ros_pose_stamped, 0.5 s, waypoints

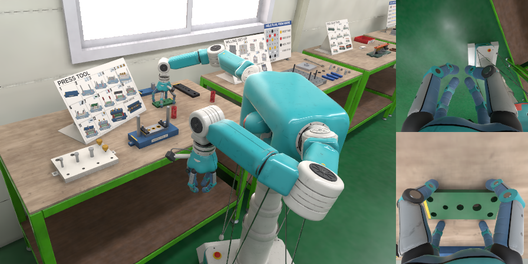R 411 -651 16, 0 0 -100, 95 -30 0, 101, tips 0 -57 123, 58 0 123, 0 57 123, -57 0 123. L 402 291 215, 1 0 -100, 65 -76 1, 19, tips 0 16 123, 16 0 123, 0 -16 123, -16 0 123. Base. Camera 573 925 801, -20 -83 -53, -98 19 7
right_pose: {position: {x: 0.4109, y: -0.6510, z: 0.0159}, orientation: {x: -0.807, y: -0.590, z: 0.002, w: 0.001}}
right_gripper: {position: 0.1011}
right_thumb: {thumb_x: 0.0000, thumb_y: -0.0574, thumb_z: 0.1234}
right_index: {index_x: 0.0576, index_y: 0.0000, index_z: 0.1233}
right_middle: {middle_x: 0.0000, middle_y: 0.0572, middle_z: 0.1231}
right_ring: {ring_x: -0.0572, ring_y: 0.0000, ring_z: 0.1233}
left_pose: {position: {x: 0.4016, y: 0.2908, z: 0.2147}, orientation: {x: 0.937, y: 0.349, z: 0.003, w: 0.002}}
left_gripper: {position: 0.0186}
left_thumb: {thumb_x: 0.0000, thumb_y: 0.0159, thumb_z: 0.1231}
left_index: {index_x: 0.0161, index_y: 0.0000, index_z: 0.1232}
left_middle: {middle_x: 0.0000, middle_y: -0.0161, middle_z: 0.1233}
left_ring: {ring_x: -0.0157, ring_y: 0.0000, ring_z: 0.1229}
base: {forward: 0.0000, left: 0.0000, turn_left: 0.000}

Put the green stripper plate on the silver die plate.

right_pose: {position: {x: 0.4111, y: -0.6505, z: 0.0124}, orientation: {x: -0.807, y: -0.590, z: 0.002, w: 0.000}}
right_gripper: {position: 0.0942}
right_thumb: {thumb_x: 0.0000, thumb_y: -0.0503, thumb_z: 0.1234}
right_index: {index_x: 0.0527, index_y: 0.0000, index_z: 0.1233}
right_middle: {middle_x: 0.0000, middle_y: 0.0522, middle_z: 0.1231}
right_ring: {ring_x: -0.0522, ring_y: 0.0000, ring_z: 0.1233}
left_pose: {position: {x: 0.4016, y: 0.2910, z: 0.2147}, orientation: {x: 0.937, y: 0.349, z: 0.003, w: 0.002}}
left_gripper: {position: 0.0182}
left_thumb: {thumb_x: 0.0000, thumb_y: 0.0150, thumb_z: 0.1231}
left_index: {index_x: 0.0161, index_y: 0.0000, index_z: 0.1231}
left_ring: {ring_x: -0.0158, ring_y: 0.0000, ring_z: 0.1229}
